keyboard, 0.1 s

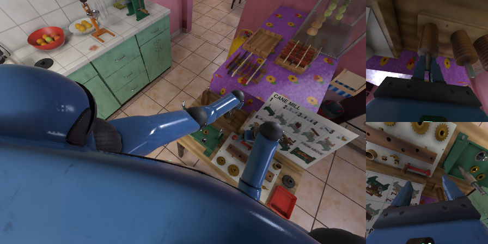R 343 684 238, 7 98 18, -99 4 16, 76. L 345 775 514, 28 90 34, -77 0 63, 16. Base. Camera 1697, 0 89 45, 100 0 0

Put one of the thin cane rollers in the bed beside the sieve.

L> r8 x16
